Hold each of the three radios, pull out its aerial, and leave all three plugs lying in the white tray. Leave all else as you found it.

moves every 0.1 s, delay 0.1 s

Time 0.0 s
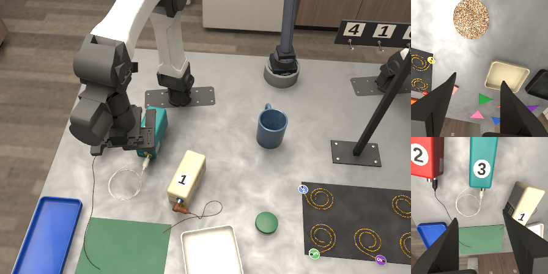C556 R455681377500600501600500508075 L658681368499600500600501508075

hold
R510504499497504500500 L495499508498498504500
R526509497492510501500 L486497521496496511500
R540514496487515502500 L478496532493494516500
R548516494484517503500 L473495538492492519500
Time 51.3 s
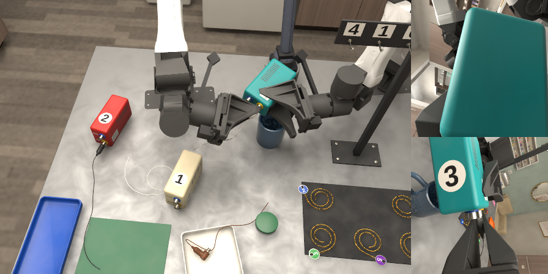C556 R526676386593533487529408472012 L525671396402493480488595527050

R462516429480526520500 L512459569482533515500
R460517428481527519500 L510457565482531515500
R458520428 L509458562
R456522426478527523500 L509463563486532512500
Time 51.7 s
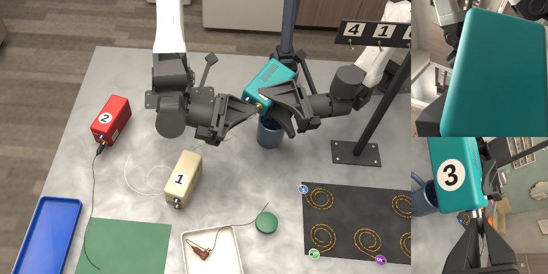C556 R524675384594531486526408471012 L524670395402493479487595528050

R456522425474526525500 L509466565489534511500
R457522428474525525500 L510467568489534511500
R468515444
hold
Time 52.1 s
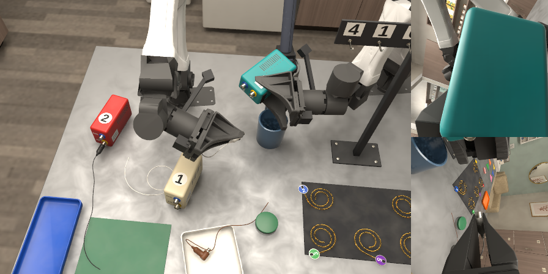C556 R515680368583540462536408483012 L524668408400492504493596528050

hold
hold
L506481506
hold
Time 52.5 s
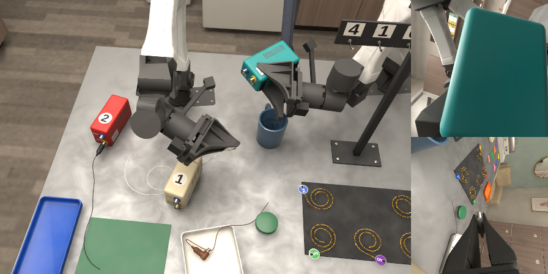C556 R514681367581543459539410484012 L525667410401489508492596525050

R497500490499501503500 L505482501498499506500
R495504478504504507500 L504480492500493506500
R492508466510506510500 L502476482501487507500
R490511459515507512500 L501474474503483508500
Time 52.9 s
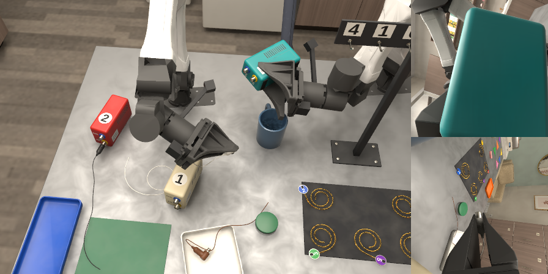C556 R513682363578547458543412480012 L525666409401489505491596526050

R490513458517508512500 L501474471504481508500
R490514458518508512500 L502475470504480508500
R491514459518508512500 L502474470504480508500
R491513459518508512500 L502474470504480507500
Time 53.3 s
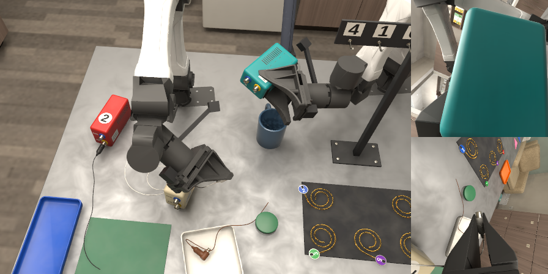C556 R509686347565567463553426458012 L524663399403487481482594528050

R492513459519508512500 L502474471504480507500
R491514459519508512500 L503472473504480508500
R491515458519508512500 L502471478503483509500
R492516458519508512500 L503470486501489509500
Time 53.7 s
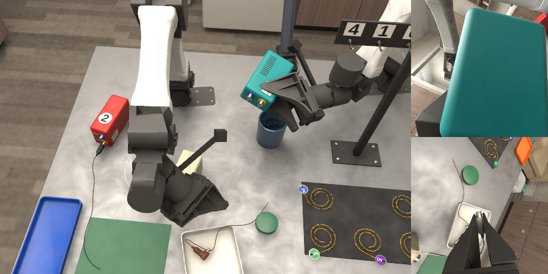C556 R506690333551582474557445439012 L525663389410490458475592530050

R492516459519508512500 L502470493498494509500
R491516460519508512500 L502469499
R491516466517507511500
R494513479512505508500
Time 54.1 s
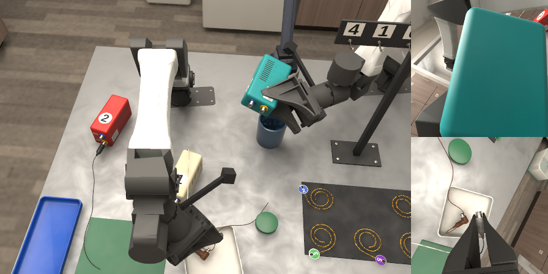C556 R503694318537592487557466425012 L525664387412491453474592531050

hold
hold
hold
hold
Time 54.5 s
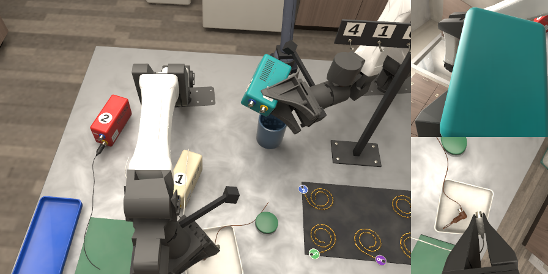C556 R502695317534594491556472422012 L525664387412491453474592531050

R505515498501500501500
R508527497
R510538498502501502500
R509541501504501502500
R508539502
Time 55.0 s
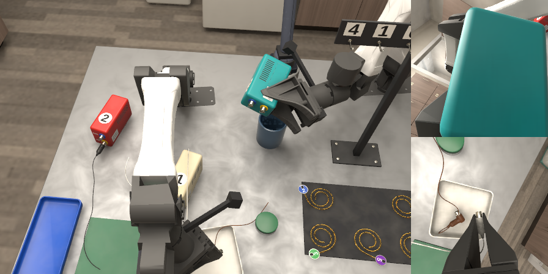C556 R504702315533594490556473422012 L525664387412491453474592531050

R506535502
R505530501
R504526500
R503521500
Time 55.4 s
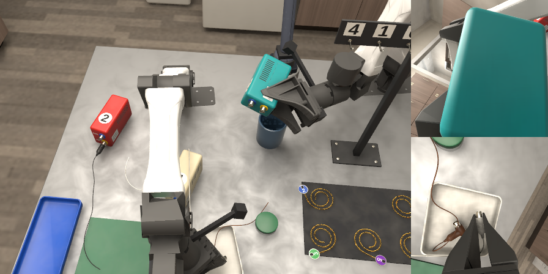C556 R506711315532594492556474421012 L525664387412491453474592531050

R502516502502500501512
hold
hold
hold
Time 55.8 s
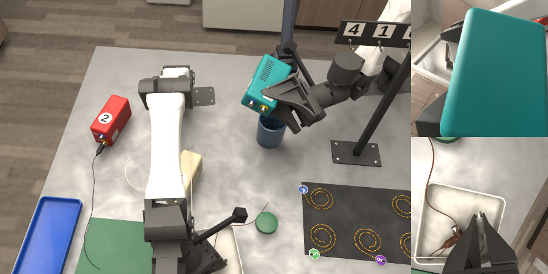C556 R506714315532594492556474421012 L525664387412491453474592531050

hold
hold
R502508502
R501503502
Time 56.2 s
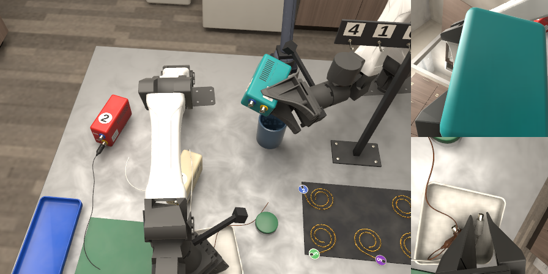C556 R506714315532594492556474421024 L525664387412491453474592531050

R499496502
R499489502
R499481501
R497466502499499500500
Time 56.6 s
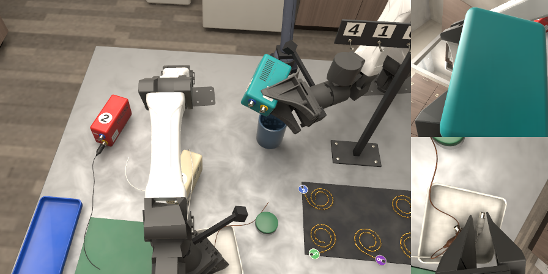C556 R506712316532595493556476421024 L525664387412491453474592531050

R495451508498498498500
R495441521496495493500
R495437534494492488500
R497441546491490484500
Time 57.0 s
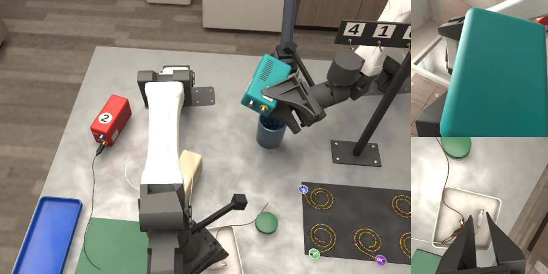C556 R505698321536593494558473423024 L525664387412491453474592531050

R499450555491489482509
R502458560490490481500
R504463561489490481522
R505465563488491481500
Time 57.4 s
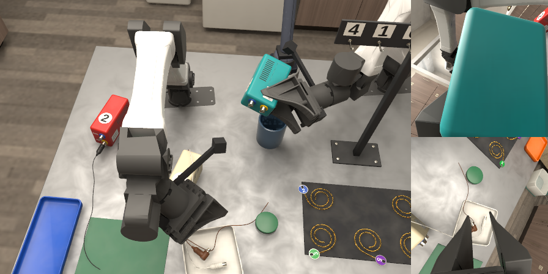C556 R504682338555583490558453434044 L525664387412491453474592531050

R506467564487492481521
R507469566486493481500
R508472566485494481500
R509475566485494482500
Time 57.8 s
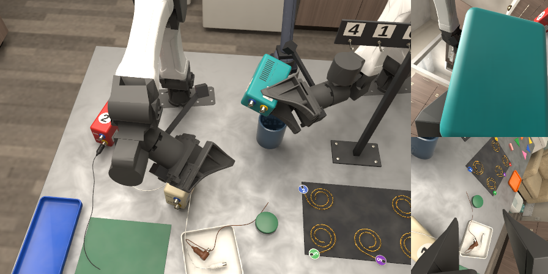C556 R506671360573566485551432448075 L525664387412491453474592531050

R511477566485494482500
R515480567485495482500
R517482568485496482500
R518484568485496482500
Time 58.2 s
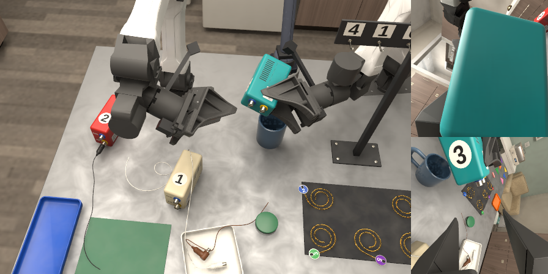C556 R509664379585549481540416462075 L525664387412491453474592531050

R517486563485496482500
R512492543490498487500
hold
R502499508
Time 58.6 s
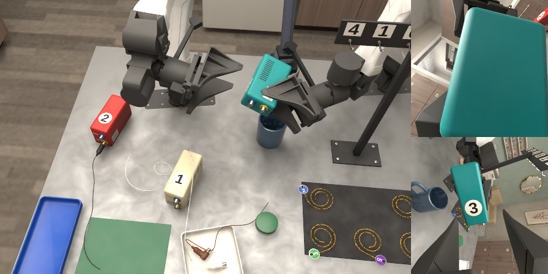C556 R515659400594527478522405479075 L525664387412491453474592531050

hold
R503501505
R513509505501498500500
R525516504502496502500
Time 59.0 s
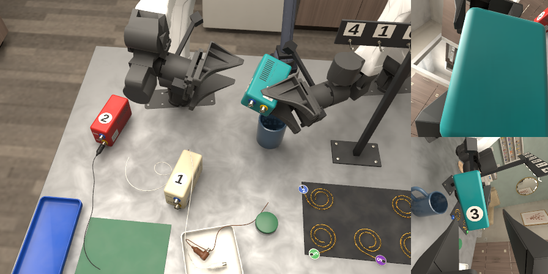C556 R515659402594527478522405479075 L525664387412491453474592531050

R536517500
R540514495
R534508494
R524504496
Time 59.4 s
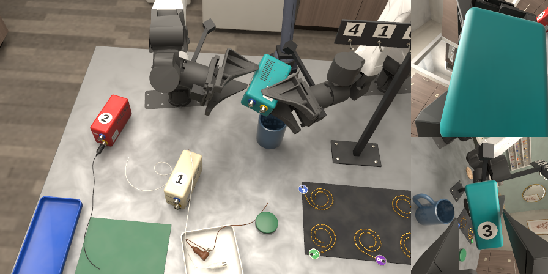C556 R525665402594529482525406478075 L525664387412491453474592531050

R514501498
R508501499499501499460
R504500499499501499460
R503501499500501499460
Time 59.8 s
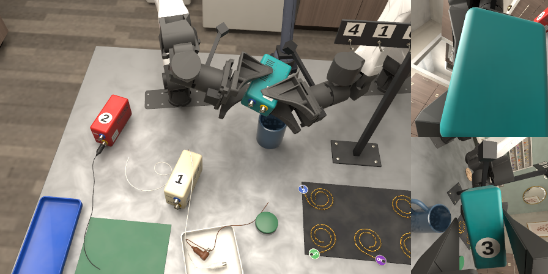C556 R531665400594528482524405479053 L525664387412492453475592531050

R502504500502500500490
R502504501502500500490
R502503501503501500490
R502503501504501500500
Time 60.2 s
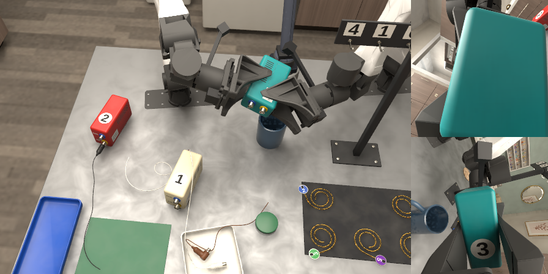C556 R531665400594527481524405482051 L525664387412492453475592531050

hold
L502466502
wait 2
R502498502502499499500 L501481502497500506500
R502494503501498498500 L501494501499500503525
R502493503500498497500 L501496501500500502500
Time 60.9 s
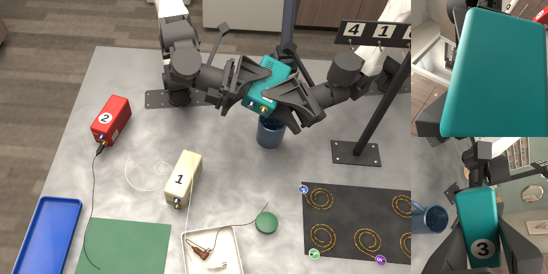C556 R531665400594527481523405481051 L525665387412492453475592531065

L501496501
hold
L503497502
L517499509
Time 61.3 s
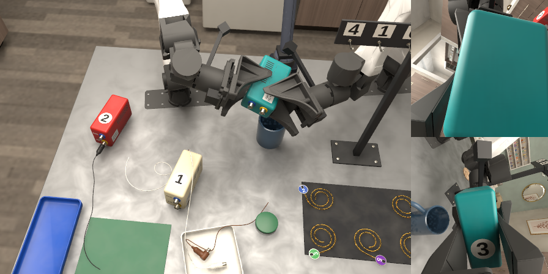C556 R531665400594527481523405479051 L525664387412492453475592531075

R501493502498498499500 L532502517
R491503501498500505500 L544502523
R479513500498503512500 L544499521499499502500
R470517499498504517500 L527493508496496503500
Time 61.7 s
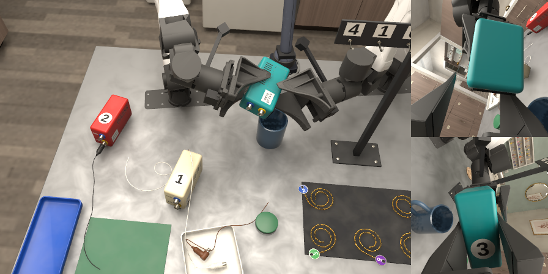C556 R530668401593532481527406478051 L535666392412493453475592532075

R464520496499506521500 L510484492491491505500
R462519500502505522500 L498476480488488506500
R462513503503502521500 L492478477488487504500
R462508502504500519500 L492485481492491503500
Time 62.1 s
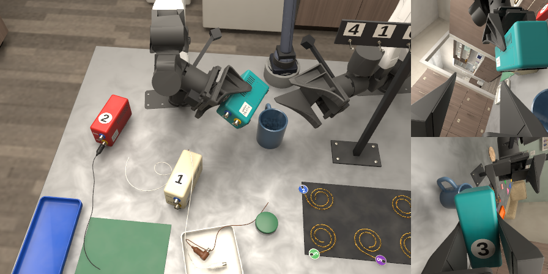C556 R516679401577559477552420471050 L538662389418485444469593520075

R460507500505498519500
R459508499507497519500
R458509499507496518500
R457510498508495518500
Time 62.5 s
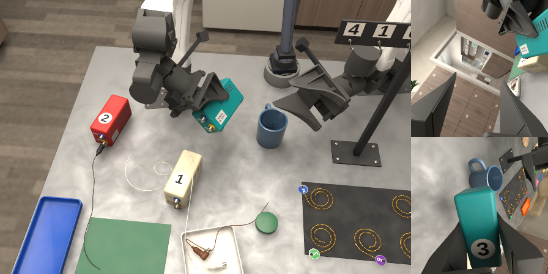C556 R503683402562577484570437467050 L537661387420483442468593517075

R456511496508494518500
R455511495508493518500
R454512495508493518500
R454511496509493517500
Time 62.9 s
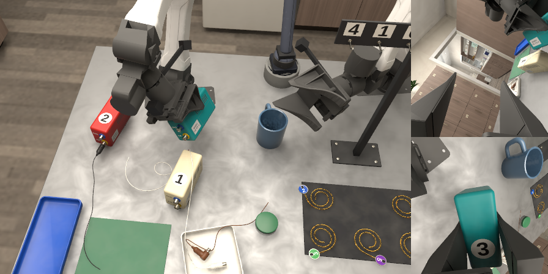C556 R485689401540592499587462468050 L537661387420483442468593517075

R453512496509492518500
R453511496509491518500
R454512495508491518500
R459518496507492515500
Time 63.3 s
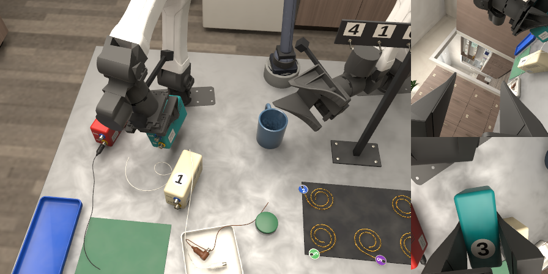C556 R469695401518597513596486475050 L537661387420483442468593517075

R466525496506493512500
R479527497
R492527501
R500523504502500500500
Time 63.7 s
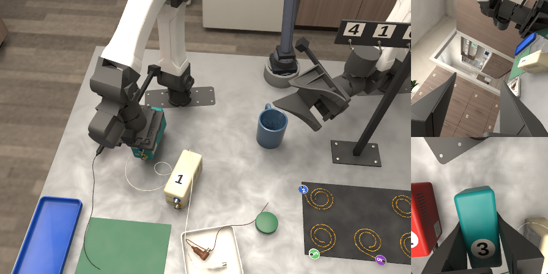C556 R460702398506598517598497481050 L537661387420483442468593517075

R502519504502500500500
hold
R502512506502500500525
R502512506
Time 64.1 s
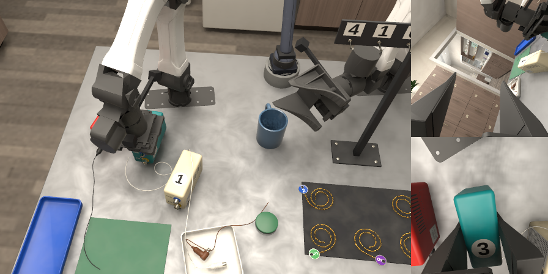C556 R460706398506598517598498481064 L537661387420483442468593517075

hold
hold
R499500499
R498486497
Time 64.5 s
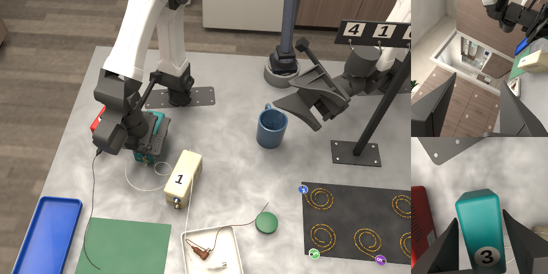C556 R460708399506598518598497481075 L537661387420483442468593517075

R497469495
R493454492497501501500
R488449494493501501500
R483457502487502501500
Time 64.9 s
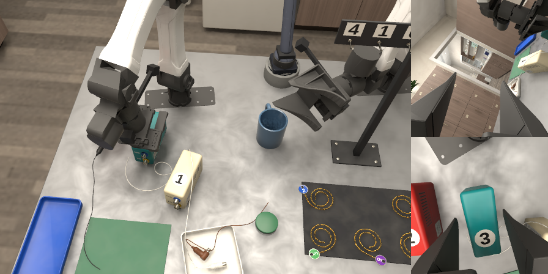C556 R459696398506598517598497481075 L537661387420483442468593517075

R479470511483503500500
R478482518480503501500
R478489522479503501500 L498497499
R480494526479503502500
